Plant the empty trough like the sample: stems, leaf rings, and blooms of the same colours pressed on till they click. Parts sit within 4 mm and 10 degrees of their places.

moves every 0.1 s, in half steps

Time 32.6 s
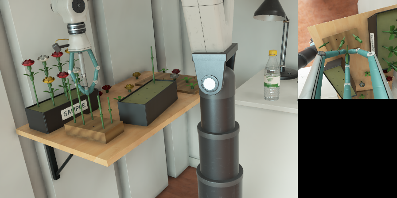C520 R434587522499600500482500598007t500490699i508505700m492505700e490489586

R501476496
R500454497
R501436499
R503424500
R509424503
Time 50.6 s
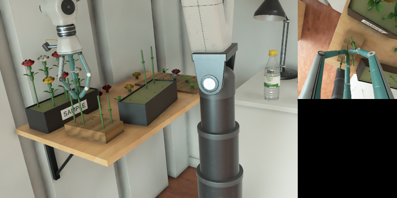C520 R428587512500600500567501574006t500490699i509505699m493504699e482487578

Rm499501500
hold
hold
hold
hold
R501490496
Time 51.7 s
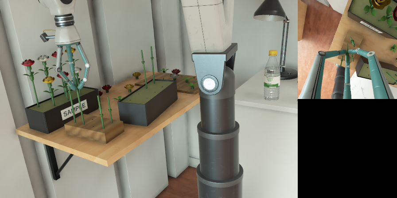C520 R428577513500600500567501574006t500490699i508504699m492505699e483483578

R521430512
R539438526
R563446547
R583448563e582464568
R601452574
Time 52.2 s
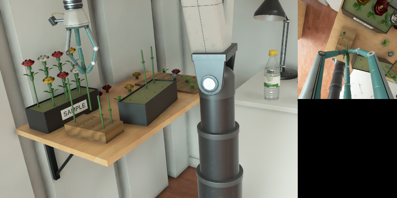C520 R437566520500600500567500574006t500490699i508504699m492505699e492476585

R609452580500498500500
R613456584
R615458585
R611462584
R606466577
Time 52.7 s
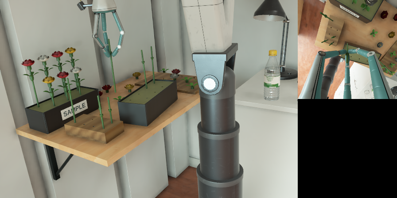C520 R459558537499600500566501575006t500490699i508504699m492505699e516472601

R592472566e621502544
R578476555
R562482543
R549484533501498499500
R537488525
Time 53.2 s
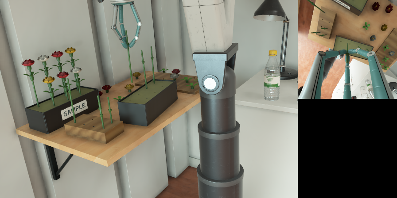C520 R473554547499600500566501575006t500490699i508504699m492505699e536473607

R529490519
R523494514501500499500
R517498511
R511502505
R507508501
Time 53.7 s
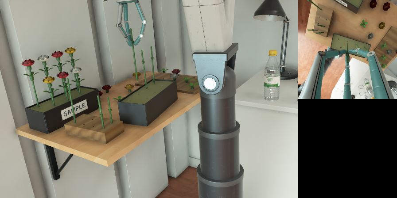C520 R477554550500600500566500575006t500490699i508504699m492505699e542474609

R503512497
R501514496
R500514497
R500512497
R500512497
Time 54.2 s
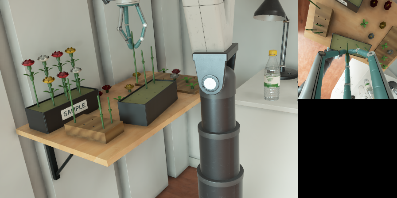C520 R477557551500600500566500575006t500490699i508504699m492505699e542475609

R501512496
R501512496
R501512496
hold
hold
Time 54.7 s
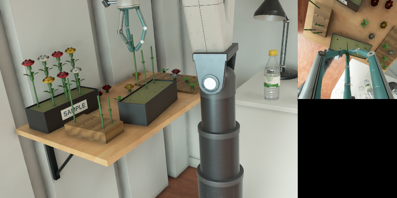C520 R477559551500600500566500575006t500490699i508504699m492505699e541477609

hold
hold
R501502496
R501506496
R501514496
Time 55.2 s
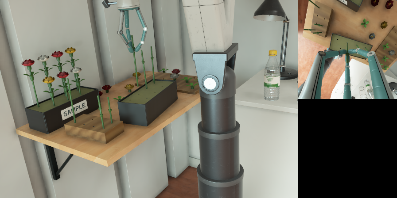C520 R477560550500600500566500575006t500490699i508504699m492505699e541477609

R501520496
R503524497
R503526497
R503524497e503508500
R501522496e503504500
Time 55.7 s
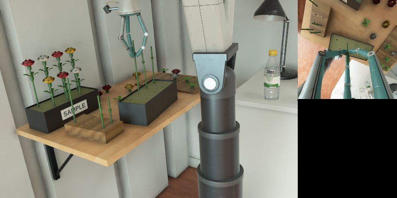C520 R477565550500600500566500575006t500490699i508504699m492505699e541479609

R500520497
R500520497
R500522497
R501526496
R501532496
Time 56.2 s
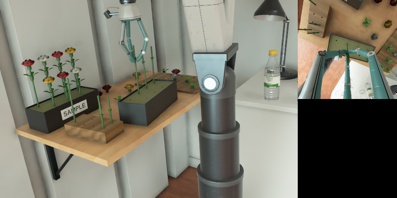C520 R477570550500600500566500575006t500490699i508504699m492505699e540480609

R503540497
R503542497
R503538497
R501530496
R500520497
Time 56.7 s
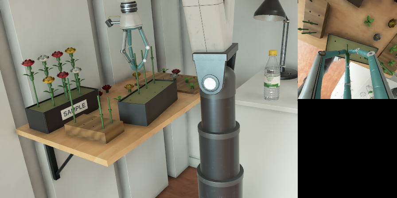C520 R477577550500600500566500575006t500490699i508504699m492505699e539483610

R500510497
hold
hold
hold
Rt500496500i503502500m497502500
Rt500493500i506504500m494503500
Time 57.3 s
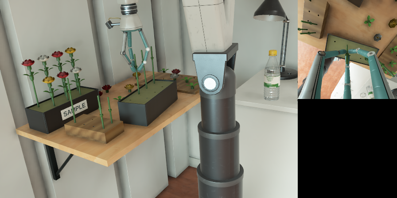C520 R477578550500600500566500575010t500488699i510505699m490506699e538484610

hold
hold
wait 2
R501496496
R501486496
R501472496
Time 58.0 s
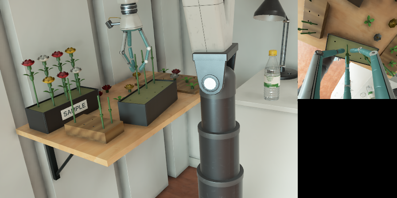C520 R477578550500600500566500575020t500483699i514508699m486508699e538484610

R500446497
R500422497e526470502
R500406497e527464501
R496404493e518462498
R476422482
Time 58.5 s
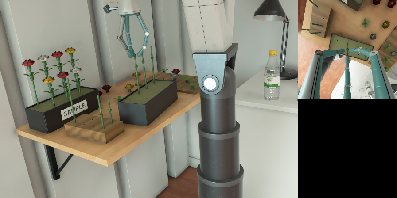C520 R477563550500600500566500575020t500483699i514508699m486508699e541478609

R451442470500500500500
R417464451
R394480437
R378492428e369482452
R370500422e366488443
